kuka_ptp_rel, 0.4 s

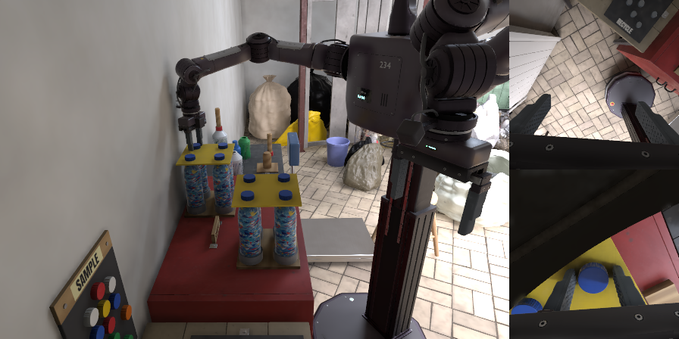R joints 106 55 -121 63 -78 16 153, 538 -484 1135, 0 0 -100, -83 -56 0, 48. L joints -17 135 11 97 -72 41 116, 455 427 1310, 0 0 -100, 0 -100 0, 110. Torso joints 929. Base. Camera 903 698 1602, -42 -80 -43, -88 48 -4

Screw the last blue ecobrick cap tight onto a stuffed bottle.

R: PTP_REL {A1 2.77, A2 -0.54, A3 -5.15, A4 1.28, A5 2.56, A6 2.46, A7 -41.21}
L: PTP_REL {A1 0.02, A2 -0.06, A3 0.00, A4 0.08, A5 0.02, A6 -0.07, A7 0.05}
